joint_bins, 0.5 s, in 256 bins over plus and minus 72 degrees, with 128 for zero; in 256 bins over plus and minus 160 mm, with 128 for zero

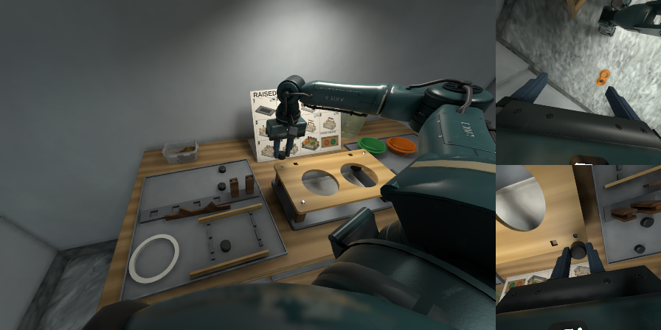R joints 98 74 -101 100 -89 86 -132, 432 -407 159, -1 0 -100, 37 93 -1, 29. L joints 116 104 -87 132 105 -115 132, 242 410 279, 1 0 -100, -98 -18 -1, 110. Torso joints 401. Base. Head -34 42. Camera 98 -47 536, 62 -41 -67, -56 -83 0

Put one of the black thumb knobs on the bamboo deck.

130 128 123 127 129 125 125 0 128 128 128 128 128 128 128 255 128 128 128 128 128 128
